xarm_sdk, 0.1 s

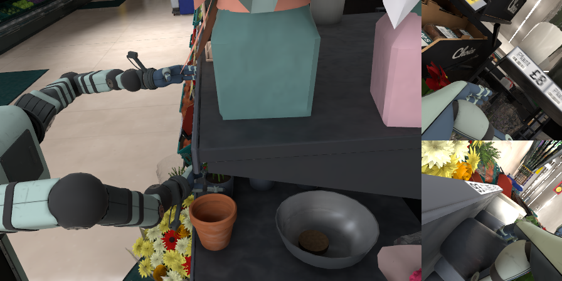R 560 94 61, 94 24 -24, -24 97 2, 69, tips 13 -3 105, 17 79 106, 3 80 105, -10 73 102. L 489 269 304, 52 -84 14, -85 -52 -2, 81, tips 13 10 103, 18 -89 104, 3 -89 105, -11 -90 102. Camera 578 -722 648, -3 87 -49, 100 -1 -7
right.set_servo_cartesian([560.2, 93.6, 61.1, 175.0, 76.3, -170.9])
right.set_gripper_position(733)
right.move_thumb(13.0, -2.8, 105.2)
right.move_index(17.3, 78.9, 105.8)
right.move_middle(3.2, 79.7, 105.2)
right.move_ring(-10.3, 73.1, 102.2)
left.set_servo_cartesian([489.3, 269.3, 304.5, -8.9, -81.8, 130.5])
left.set_gripper_position(850)
left.move_thumb(12.6, 10.3, 103.3)
left.move_index(17.8, -89.0, 104.3)
left.move_middle(3.3, -89.5, 105.3)
left.move_ring(-10.6, -90.1, 102.1)

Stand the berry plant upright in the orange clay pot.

right.set_servo_cartesian([560.6, 93.0, 82.6, 174.6, 76.3, -171.3])
right.set_gripper_position(574)
right.move_thumb(14.2, 30.8, 105.4)
right.move_index(16.7, 58.1, 105.3)
right.move_middle(3.4, 64.5, 104.0)
right.move_ring(-10.4, 72.8, 102.2)
left.set_servo_cartesian([489.5, 269.2, 304.5, -8.5, -81.9, 130.0])
